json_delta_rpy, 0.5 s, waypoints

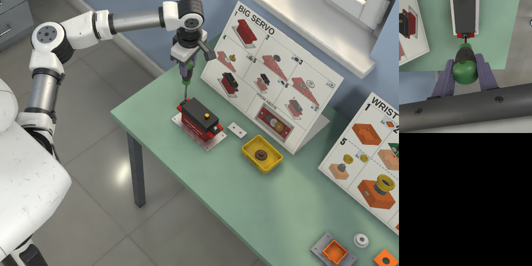R 795 10 251, 1 2 -100, -99 -12 -1, 31. Camera 7 -647 1494, 43 33 -84, 66 -75 5

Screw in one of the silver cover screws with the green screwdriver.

{"arm": {"position": {"x": -2.1, "y": 2.4, "z": -1.1}, "rotation": {"roll": -0.4, "pitch": 0.7, "yaw": -68.5}, "grip": 0.20}}
